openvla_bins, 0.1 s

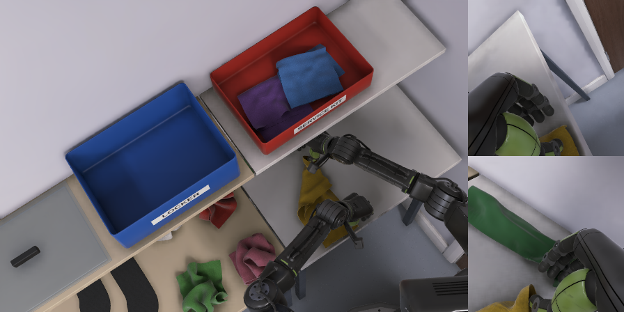R 219 -10 2022, -9 39 92, -60 -76 26, 30, tips 15 24 124, 21 69 125, 4 69 126, -13 70 122, -27 71 109. L 359 190 1933, 4 41 91, -83 52 -19, 29, tips 15 -25 124, 21 -69 125, 4 -69 125, -13 -69 122, -28 -71 109. Base. Camera 1932, -10 -37 -92

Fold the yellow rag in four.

129 126 122 128 128 125 78 128 128 128 128 128 128 128 128 128 128 128 128 128 128 128 122 128 122 130 128 122 78 128 128 128 128 128 128 128 128 128 128 128 128 128 128 128 128 128 128
